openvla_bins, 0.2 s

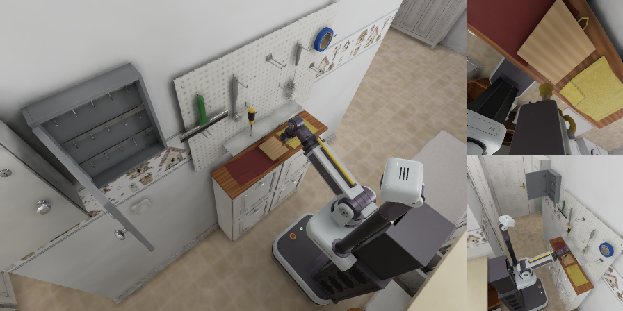R 293 -66 1502, -18 53 83, -10 -85 52, 40. Camera 1302, 0 -56 -83

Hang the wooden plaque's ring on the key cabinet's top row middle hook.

126 127 129 138 94 82 255
